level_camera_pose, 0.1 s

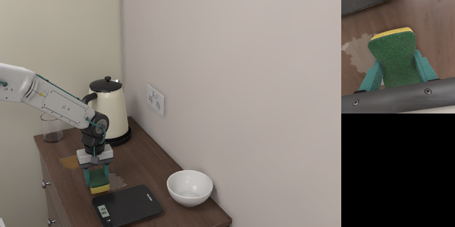R -230 760 1024, 1 100 0, -91 1 -42, 52. Camera 780, 1 44 90, 100 -3 0
R443690506501600500409501458052

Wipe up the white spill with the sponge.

R442690512500600500409500458050
